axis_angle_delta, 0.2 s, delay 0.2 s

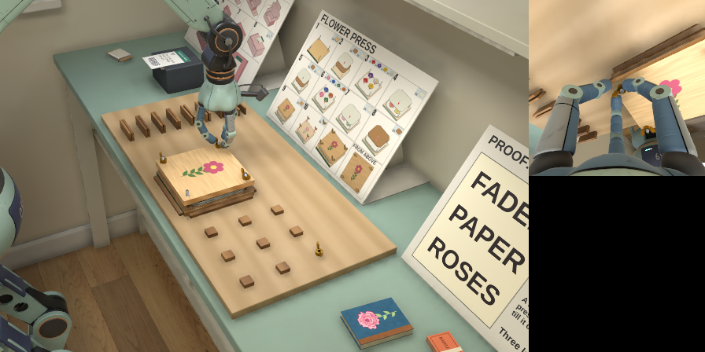R 514 27 878, -1 1 -100, -78 -63 0, 19, tips 0 -17 147, 16 9 146, -15 8 146. Base. Camera 161 -1090 1632, 31 75 -59, 93 -36 3

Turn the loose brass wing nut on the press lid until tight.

position: 0.1 -0.2 0.3; rotation: -0.02 0.00 -1.00 14.2; gripper: 1.8; thumb: 0.0 -0.1 0.0; index: -0.1 0.1 0.1; middle: 0.1 -0.2 -0.1
base: 0.0 0.0 0.0
